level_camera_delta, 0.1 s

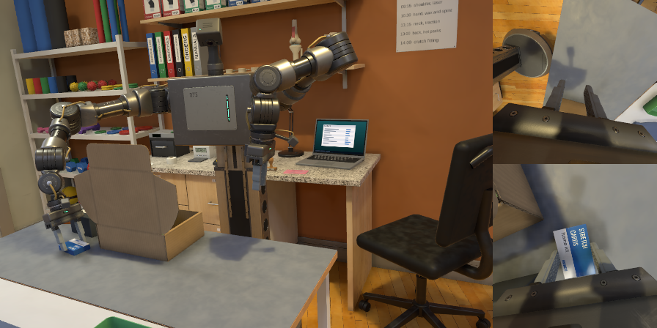R -605 525 1212, 25 95 -18, -59 0 -80, 57. L 12 330 1093, -13 99 5, -36 0 -93, 36. Base. Camera 546, -2 24 97, 100 7 0

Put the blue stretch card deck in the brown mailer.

R500470500500500500496 L500500500500500500500 B500500500
